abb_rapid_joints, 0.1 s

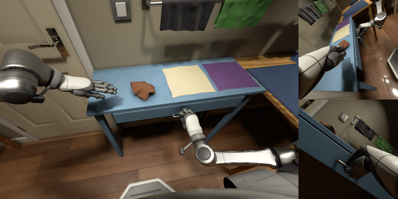R joints 11 61 -76 117 -70 -73 119, 469 -253 738, 76 -1 -64, 64 0 76, 0, tips 18 47 132, 25 57 134, 7 56 133, -11 58 132. L joints 80 81 -85 140 82 -40 12, 489 169 915, -1 3 -100, -37 93 3, 39, tips 30 -105 101, 29 -155 105, 5 -166 110, -19 -156 105. Torso joints 634. Base. Head -10 50. Camera 135 -14 1327, 63 -11 -77, -17 -99 0
T_ROB_R: MoveAbsJ [10.9,61.0,-75.6,117.5,-69.7,-73.4,119.0], vmax, fine, tool0;
T_ROB_R: g_MoveTo 0.0;
T_ROB_R: Set_thumb [18.1,47.0,132.5];
T_ROB_R: Set_index [25.3,56.6,134.4];
T_ROB_R: Set_middle [6.6,56.0,133.2];
T_ROB_R: Set_ring [-11.2,57.7,132.3];
T_ROB_L: MoveAbsJ [80.5,80.8,-84.9,140.2,81.6,-39.6,11.5], vmax, fine, tool0;
T_ROB_L: g_MoveTo 39.5;
T_ROB_L: Set_thumb [30.5,-104.8,100.9];
T_ROB_L: Set_index [28.8,-155.2,104.6];
T_ROB_L: Set_middle [4.6,-165.6,110.4];
T_ROB_L: Set_ring [-19.0,-156.2,105.0];
Set_torso [633.6];
Set_base [0.0,0.0,0.0];
Set_head [-9.9,50.0];

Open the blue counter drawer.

T_ROB_R: MoveAbsJ [9.1,61.5,-76.1,119.4,-71.2,-74.7,118.3], vmax, fine, tool0;
T_ROB_R: Set_thumb [22.1,78.0,116.4];
T_ROB_R: Set_index [21.3,39.6,126.4];
T_ROB_R: Set_middle [5.8,50.0,130.1];
T_ROB_R: Set_ring [-11.1,50.5,129.0];
T_ROB_L: MoveAbsJ [80.4,80.9,-84.9,140.3,81.5,-39.5,11.5], vmax, fine, tool0;
T_ROB_L: g_MoveTo 39.3;
T_ROB_L: Set_thumb [30.5,-104.9,100.8];
T_ROB_L: Set_index [28.8,-155.3,104.5];
T_ROB_L: Set_middle [4.7,-164.8,111.2];
T_ROB_L: Set_ring [-19.1,-156.9,104.8];
Set_base [-0.4,0.0,-0.1];
Set_head [-10.1,50.0];
